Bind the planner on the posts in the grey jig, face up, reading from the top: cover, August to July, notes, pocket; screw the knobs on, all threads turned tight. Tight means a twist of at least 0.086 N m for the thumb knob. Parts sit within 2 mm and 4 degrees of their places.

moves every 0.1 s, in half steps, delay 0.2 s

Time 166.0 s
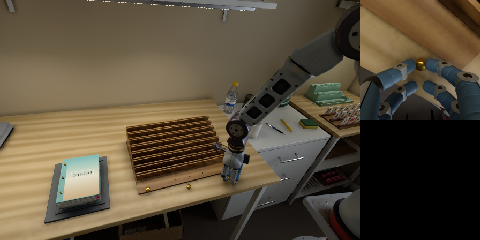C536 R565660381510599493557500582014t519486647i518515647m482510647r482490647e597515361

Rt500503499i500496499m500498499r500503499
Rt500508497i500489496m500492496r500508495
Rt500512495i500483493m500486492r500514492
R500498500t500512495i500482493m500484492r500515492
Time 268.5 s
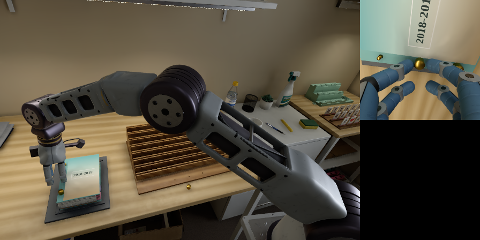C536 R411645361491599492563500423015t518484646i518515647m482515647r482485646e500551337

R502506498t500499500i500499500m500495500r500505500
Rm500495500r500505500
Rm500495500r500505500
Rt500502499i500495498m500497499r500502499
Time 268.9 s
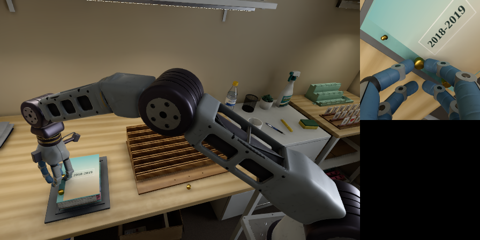C536 R412646360494599489585500447014t518484647i518514647m482509647r482491647e500552337

Rt500507497i500487495m500491495r500509495
Rt500512495i500481491m500484491r500515491
R498502500i500482492
R496502502500522500500i500483493m500487493r500513494
R492500507502568500500t500509497i500484494m500488494
R491500511502602500500r500512495
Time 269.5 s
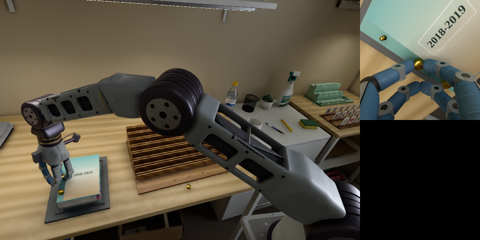C536 R411646361493599489583500445011t518486646i518512646m482505645r482494645e500552337

R493502513502612500500i500484494r500511495
R495500514502612500500i500485494m500489495
R497500516500612500500
R501502516500612500500
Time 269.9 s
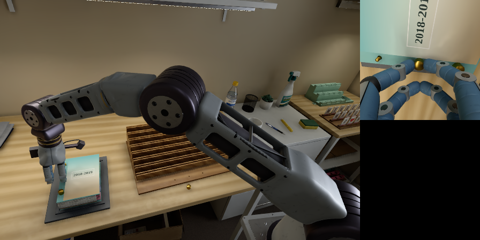C536 R410646363488599497524500403011t518486646i518512647m482505645r482494646e500550336

R505502516502612500500
R509500513502612500500
R511500511502612500500
R513500509502612500500
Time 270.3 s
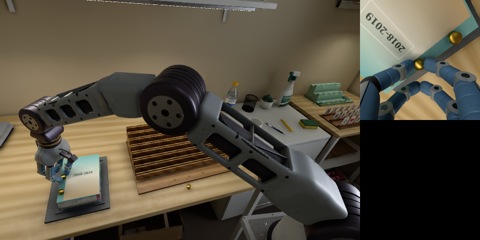C536 R410646367491599507436500424011t518486646i518512647m482505646r482494646e500550335

R515502507502614500500
R516502505500616500500
R516500499500618500500
R516500497502618498500
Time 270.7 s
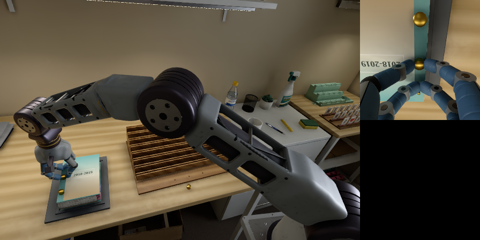C536 R413646368498599512401499488011t518486646i518513647m482505646r482494646e499552334

R514500493502618498500
R513502489500618500500
R509502487500618500500
R507500485500614500500
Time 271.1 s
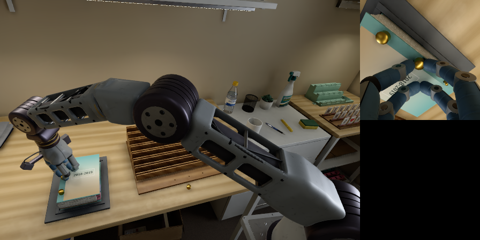C536 R416646367508599509428500569011t518486646i518513647m482505646r482494646e497556335

R505502488502598500500
R503502490500582498500
R499502490500564498500
R499502492500548500500
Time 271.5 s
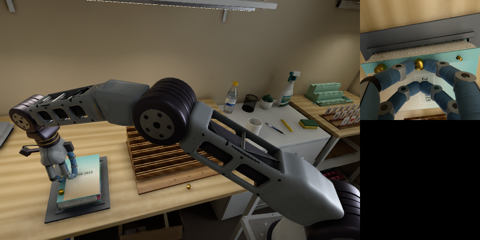C536 R418646364512599501498500600011t518486646i518513647m482505646r482494646e497558336

R500502496500528500500
hold
hold
hold
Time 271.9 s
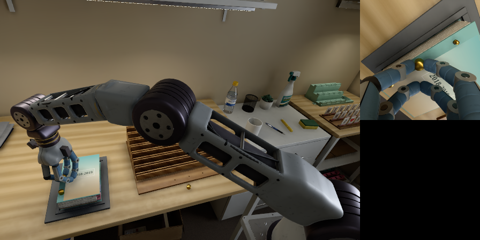C536 R417646363512599497529500596011t518486646i518512647m482505646r482494646e497558336

R502502498500508500500
R502502496500518500500
R500502496500522500500
R500502496500522500500
